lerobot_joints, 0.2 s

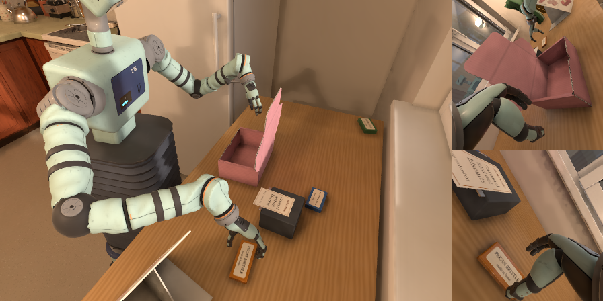R joints 46 61 -47 95 58 -77 70, 569 -340 848, -2 -17 -99, 100 -9 -1, 70, tips 13 -2 104, 17 81 105, 3 81 105. L joints 27 33 6 111 92 -106 -1, 499 252 932, 20 0 -98, -56 82 -12, 44, tips 13 -11 104, 18 -68 105, 4 -67 105. Torso joints 246. Base. Camera 621 -710 1497, -20 75 -63, 97 24 -2
{"right_j1.pos": 46.5, "right_j2.pos": 61.2, "right_j3.pos": -46.9, "right_j4.pos": 94.8, "right_j5.pos": 58.3, "right_j6.pos": -77.4, "right_j7.pos": 70.3, "right_grip.pos": 87, "right_thumb_x.pos": 12.6, "right_thumb_y.pos": -2.1, "right_thumb_z.pos": 104.3, "right_index_x.pos": 17.4, "right_index_y.pos": 80.5, "right_index_z.pos": 105.0, "right_middle_x.pos": 3.1, "right_middle_y.pos": 80.7, "right_middle_z.pos": 104.6, "left_j1.pos": 26.7, "left_j2.pos": 32.5, "left_j3.pos": 5.8, "left_j4.pos": 111.4, "left_j5.pos": 91.6, "left_j6.pos": -106.5, "left_j7.pos": -0.9, "left_grip.pos": 55, "left_thumb_x.pos": 12.6, "left_thumb_y.pos": -10.9, "left_thumb_z.pos": 104.3, "left_index_x.pos": 17.8, "left_index_y.pos": -67.6, "left_index_z.pos": 105.4, "left_middle_x.pos": 3.9, "left_middle_y.pos": -67.2, "left_middle_z.pos": 105.1, "t1.pos": 246.0, "forward.pos": 0.0, "left.pos": 0.0, "turn_left.pos": 0.0}

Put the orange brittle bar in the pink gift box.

{"right_j1.pos": 46.3, "right_j2.pos": 61.1, "right_j3.pos": -46.9, "right_j4.pos": 94.5, "right_j5.pos": 57.4, "right_j6.pos": -76.9, "right_j7.pos": 70.2, "right_grip.pos": 87, "right_thumb_x.pos": 12.7, "right_thumb_y.pos": -1.2, "right_thumb_z.pos": 104.2, "right_index_x.pos": 17.4, "right_index_y.pos": 80.7, "right_index_z.pos": 105.0, "right_middle_x.pos": 3.1, "right_middle_y.pos": 80.9, "right_middle_z.pos": 104.6, "left_j1.pos": 26.7, "left_j2.pos": 32.6, "left_j3.pos": 5.8, "left_j4.pos": 111.4, "left_j5.pos": 91.6, "left_j6.pos": -106.5, "left_j7.pos": -0.9, "left_grip.pos": 54, "left_thumb_x.pos": 12.6, "left_thumb_y.pos": -10.7, "left_thumb_z.pos": 104.3, "left_index_x.pos": 17.8, "left_index_y.pos": -68.0, "left_index_z.pos": 105.4, "left_middle_x.pos": 3.9, "left_middle_y.pos": -66.5, "left_middle_z.pos": 105.0, "t1.pos": 246.0, "forward.pos": -0.1, "left.pos": 0.0, "turn_left.pos": 0.0}
